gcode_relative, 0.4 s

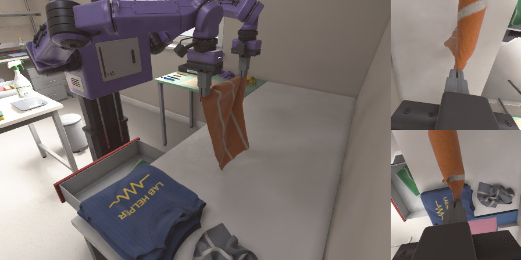R 573 -29 1182, 1 0 -100, 100 0 1, 3. L 577 221 1182, 0 0 -100, -100 0 0, 2. Base. Camera 935 -549 1416, -52 69 -50, 79 61 0

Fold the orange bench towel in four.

T1 G91 G1 X-42.0 Y-0.5 Z-58.1 A-0.1 B0.4 C-1.3 S0.7
T2 G91 G1 X-33.6 Y-0.7 Z-62.3 A0.1 B-0.1 C-1.7 S0.0
